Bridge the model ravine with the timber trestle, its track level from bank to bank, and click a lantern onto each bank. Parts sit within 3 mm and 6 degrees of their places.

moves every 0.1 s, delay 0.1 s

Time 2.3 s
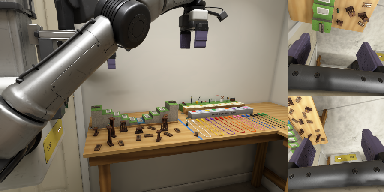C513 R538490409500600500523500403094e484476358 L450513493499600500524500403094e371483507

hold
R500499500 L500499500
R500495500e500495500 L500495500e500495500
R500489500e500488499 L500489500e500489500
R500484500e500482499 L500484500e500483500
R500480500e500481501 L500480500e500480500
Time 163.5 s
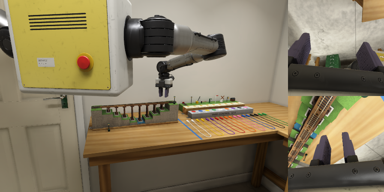C513 R520561511500600500592500461026e570488455 L357459477500600499599500485094e313428410

R437514479500478500500
R438514479500476500500
R438514479500475500500
R438514478500475501500
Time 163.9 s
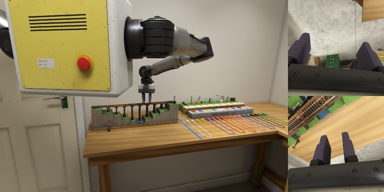C513 R496566503500600500599500489026e561491463 L357459477500600499599500485094e313429410

R438514478500476501500
R438514479500477500500
R438515479500479500500
R441515480500482500500
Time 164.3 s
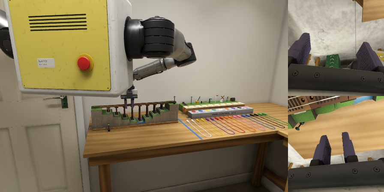C513 R466573492500600500596500528026e537498475 L357459477500600499599500485094e313429410

R446517482500485500500
R459522487500490500500
R475526491500494501500
R490524496
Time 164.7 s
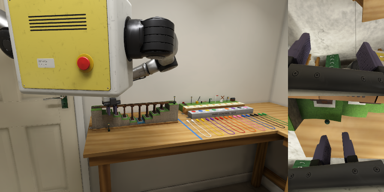C513 R446582485500600500589500546026e520506477 L357459477500600499599500485094e313429410

R497518499
R500512500
R500508500
hold
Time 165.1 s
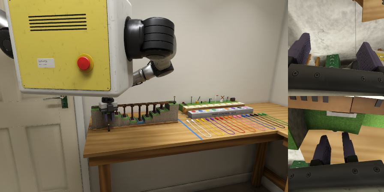C513 R444589485500600500588500547026e519510477 L357459477500600499599500485094e313429410

R500501500
hold
hold
R500506500
R500512500
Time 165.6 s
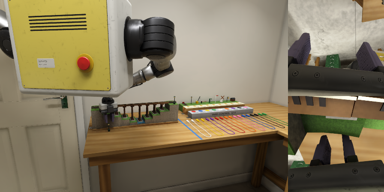C513 R444590485500600500588500547026e519511476 L357459477500600500599500485094e313429410

R500514500
R500510501
R500506500
hold
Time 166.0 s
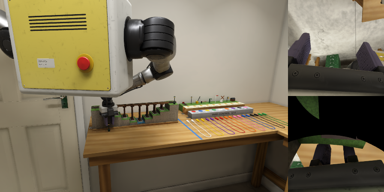C513 R444595485500600500588500547026e518513476 L357459477500600500599500485094e313429410

hold
R500499500500500500474
hold
hold
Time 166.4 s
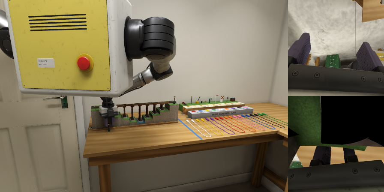C513 R444595485500600500588500547023e518513476 L357459477500600499599500485094e313429410

hold
hold
hold
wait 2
R501495499
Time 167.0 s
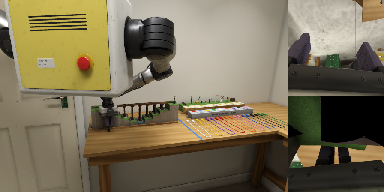C513 R444595485500600500588500547011e518513476 L357459477500600499599500485094e313429410

R501490496500501500500
R502491486500505500500
R504497474500510500500
R506500465500514500500
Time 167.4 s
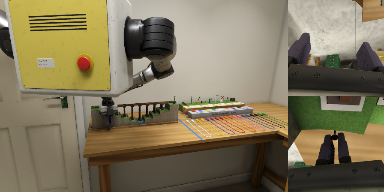C513 R445592479499600500591500541011e520512476 L357459477500600500599500485094e313429410

R506501464500516500500
R504504473500512500500
R502507483499507500500e501506497
R501507493499503500500
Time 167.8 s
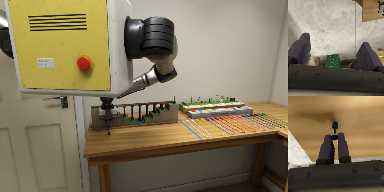C513 R447594467499600500597500524011e523516474 L357459477500600499599500485094e313429410

R500505498
R500503500
R500501500
hold
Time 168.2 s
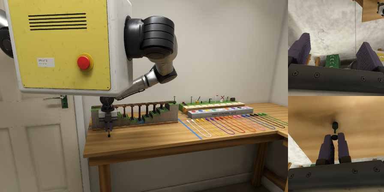C513 R447595467499600500597501523011e523517474 L357459477500600499599500485094e313429410

hold
R500500500500500500510
R500500500500500500509
hold
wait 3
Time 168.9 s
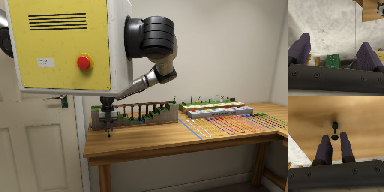C513 R447595466499600500597501523020e523517474 L357459477500600499599500485094e313429410

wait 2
R500493500
R500487501
R500486503
R499490504500500499505
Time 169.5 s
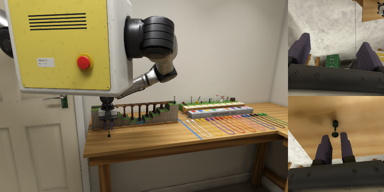C513 R447591467499600500597501523020e523514474 L357459477500600500599500485094e313429410

R499495504
R499499504
hold
hold
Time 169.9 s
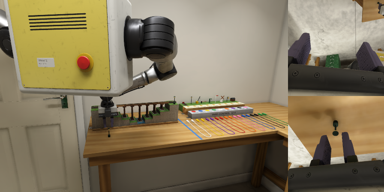C513 R447590468500600500597500523025e523513475 L357459477500600499599500485094e313429410

hold
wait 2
R500510500
R500521500
R500529500
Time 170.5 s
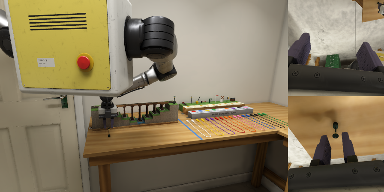C513 R447594468500600500597500523025e522516474 L357459477500600499599500485094e313429410

R500530500
R500525500
R500517500
R500508500
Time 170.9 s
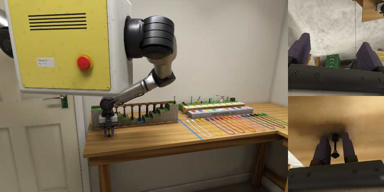C513 R447604469500600500597500523025e520522472 L357459477500600499599500485094e313429410

R500503500
hold
R500500500500501500475
hold
R500500500500500500500
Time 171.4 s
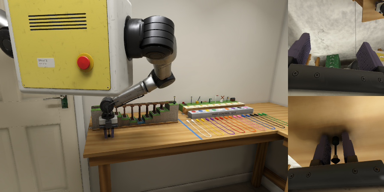C513 R447605468500600500597500523024e520523472 L357459477500600499599500485094e313429410

hold
hold
hold
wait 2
R500489500
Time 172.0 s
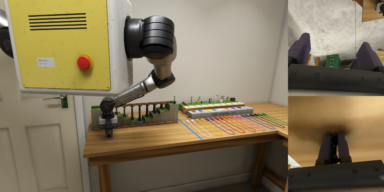C513 R447605468500600500597500523012e520523472 L357459477500600499599500485094e313429410

R500477500
R499460502
R496447504
R488444513
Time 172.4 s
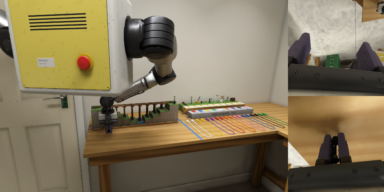C513 R447593469500600500597500523012e522513475 L357459477500600499599500485094e313429410

R479449522
R468459533
R461470540
R462480539
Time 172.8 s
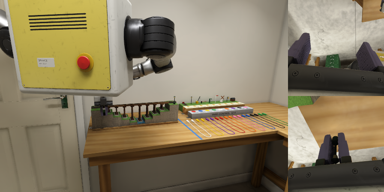C513 R436573480500600500597500523012e512503479 L357459477500600499599500485094e313429410

R468487533
R478495523
R486501515
R493505507
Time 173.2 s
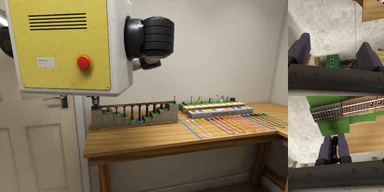C513 R424568491500600500597500523012e503501480 L357459477500600500599500485094e313429410

R498506502
hold
hold
hold
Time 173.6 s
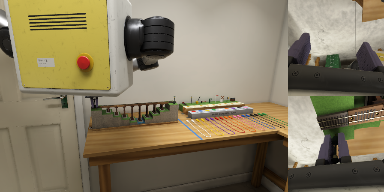C513 R423570493500600500597500523012e500502479 L357459477500600499599500485094e313429410

R500503500
R500505500
R500506500
R500505500
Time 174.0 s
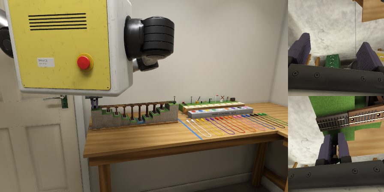C513 R423572493500600500597500523012e500503479 L357459477500600499599500485094e313429410

R500505500
R500506500
hold
hold
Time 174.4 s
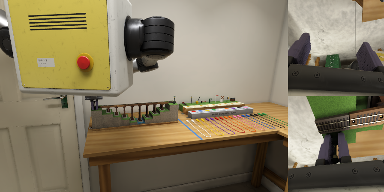C513 R423573493500600500597500523012e500504479 L357459478500600500599500485094e313429410

R500504500
R500506500
R500507500
R500509500
hold
R500510501
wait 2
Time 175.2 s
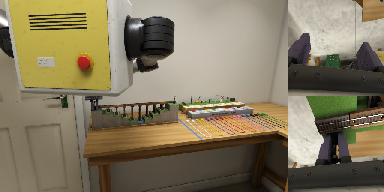C513 R423573493500600500597500523012e500504479 L357459477500600500599500485094e313429410

R500507501
R500504501
R500501500
R500500500
R500499500
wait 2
R500499500500500500510
R500499500500500500508
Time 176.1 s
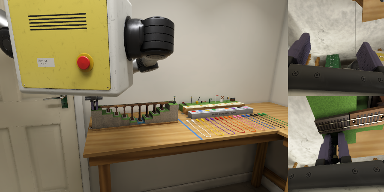C513 R423573493500600500597500523012e500504479 L357459477500600499599500485094e313429410

hold
hold
hold
hold
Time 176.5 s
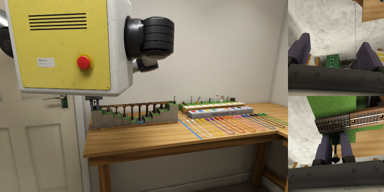C513 R423573493500600500597500523020e500504479 L357459477500600499599500485094e313429410

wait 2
R500492500
R500482500
R500470501
R500463499500500500540
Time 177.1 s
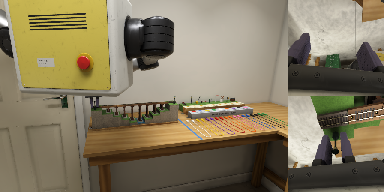C513 R423566493500600500597500523020e501500480 L357459477500600499599500485094e313429410

R502464494
R503470486
R505477478
R506483475
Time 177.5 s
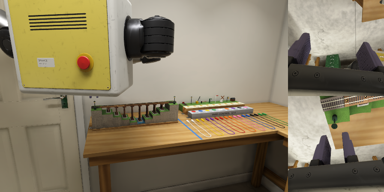C513 R424553489500600500597500523031e503493481 L357459477500600500599500485094e313429410

R505490478
R503494486
R501498493
hold
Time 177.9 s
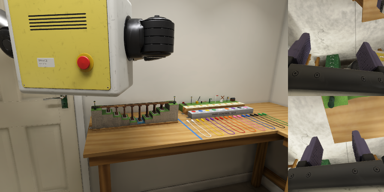C513 R426549481500600500597500523060e506490481 L357459477500600500599500485094e313429410

hold
hold
hold
hold
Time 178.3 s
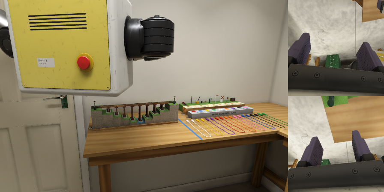C513 R426549481500600500597500523060e506490481 L357459477500600499599500485094e313429410

hold
hold
hold
hold
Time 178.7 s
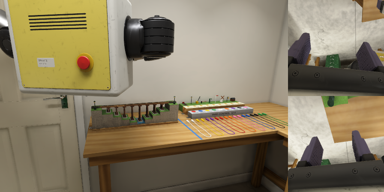C513 R426549481500600500597500523060e506490481 L357459477500600499599500485094e313429410

done
